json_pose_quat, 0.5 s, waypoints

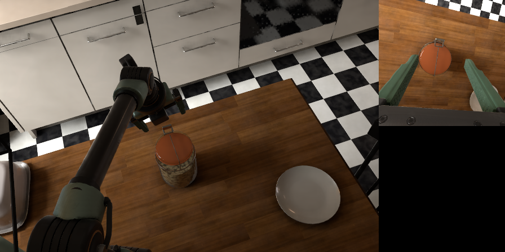R 352 127 1201, 31 11 -94, 74 -65 17, 80. Camera -27 -192 1888, 46 31 -83, 45 -89 -8
{"arm": {"position": [0.352, 0.127, 1.201], "rotation": [0.016, 0.892, 0.420, 0.168], "gripper": 0.080}}

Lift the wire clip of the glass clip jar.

{"arm": {"position": [0.334, 0.123, 1.156], "rotation": [0.011, 0.897, 0.375, 0.233]}}
